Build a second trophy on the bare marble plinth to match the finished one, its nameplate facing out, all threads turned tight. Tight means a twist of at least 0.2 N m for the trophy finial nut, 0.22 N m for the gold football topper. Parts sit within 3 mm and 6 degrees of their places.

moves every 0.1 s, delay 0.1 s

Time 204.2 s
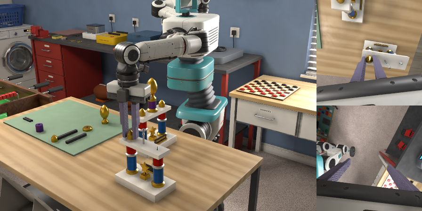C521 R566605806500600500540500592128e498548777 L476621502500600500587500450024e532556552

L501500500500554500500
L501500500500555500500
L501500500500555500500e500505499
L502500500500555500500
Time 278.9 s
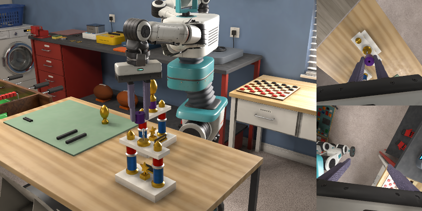C521 R566605806500600500540500592128e498548777 L485603494500600501405500469030e529550553

L503506497
L500504500
hold
hold
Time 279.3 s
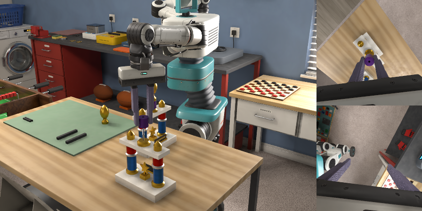C521 R566605806500600500540500592128e498548777 L487606492500600500405500469030e529551553

L500503500
L499507500
L499508500
L500507500
L500505500
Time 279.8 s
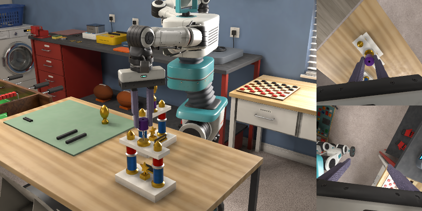C521 R566605806500600500540500592128e498548777 L487608492500600500405500469030e530552552

hold
hold
hold
L500505500
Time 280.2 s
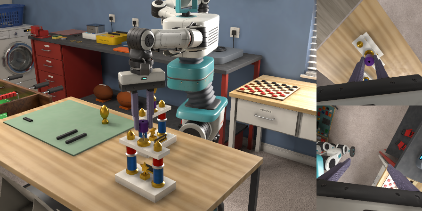C521 R566605806500600500540500592128e498548777 L487609492500600500405500469030e530552552

L500511500
L500516500
L500517500
L500513500
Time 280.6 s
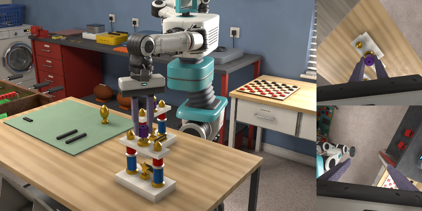C521 R566605806500600500540500592128e498548777 L487614492500600500405500469030e531554552

L500508500500500500514
L500504500
hold
hold
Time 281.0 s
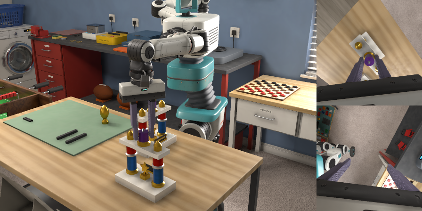C521 R566605806500600500540500592128e498548777 L487618492500600500405500469044e531556552

hold
hold
L501488500
L499476500500499500511e496492501
L492467502500496500500e490490500
